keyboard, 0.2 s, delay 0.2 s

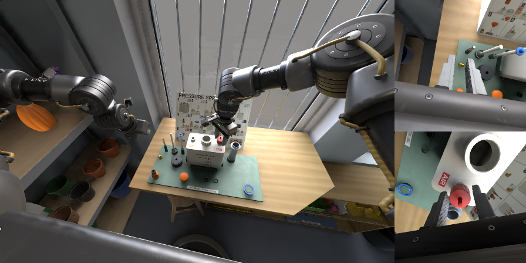R 106 488 405, 0 100 0, -54 0 84, 40. L -233 451 423, 9 85 51, 98 0 -18, 19. Base. Camera 687, 0 73 68, 100 0 0

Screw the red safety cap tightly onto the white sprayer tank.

R> x40
